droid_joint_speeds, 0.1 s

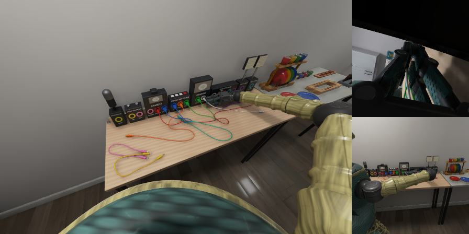R joints 92 43 61 72 14 -80 -26, 812 -169 900, -28 96 -1, 1 -1 -100, 8. Torso joints 565. Base. Head 5 46. Camera 130 5 1415, 70 6 -72, 8 -100 0

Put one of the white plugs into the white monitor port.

[0.01, 0.04, 0.00, 0.04, 0.00, 0.01, -0.01, 0.79, 0.000, 0.000, 0.000, 0.00, 0.00, 0.00]
